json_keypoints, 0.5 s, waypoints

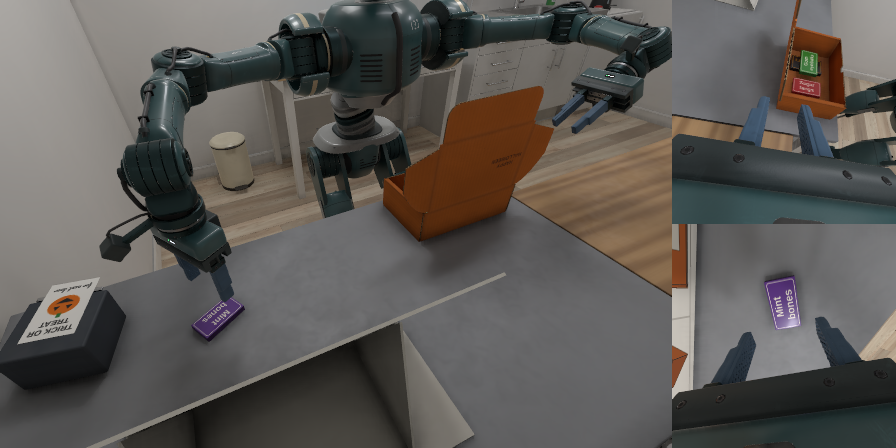R 487 -558 94, -1 0 -100, -85 -53 1, 71. L 490 203 197, -1 -82 -57, -100 2 -1, 34. Base. Camera 903 -503 489, -72 30 -63, 42 91 -5
{"right": {"points": [488.4, -558.1, 214.3, 525.5, -533.9, 93.8, 448.1, -582.3, 94.9]}, "left": {"points": [490.5, 302.0, 265.6, 462.7, 203.7, 197.1, 516.9, 202.8, 197.8]}, "base": [0.0, 0.0, 0.000]}

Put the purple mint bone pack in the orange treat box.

{"right": {"points": [495.0, -565.7, 194.7, 533.0, -542.7, 74.2, 454.9, -590.1, 75.1]}, "left": {"points": [490.4, 302.1, 265.5, 462.7, 203.9, 196.8, 516.9, 203.1, 197.4]}, "base": [0.1, 0.2, 0.000]}
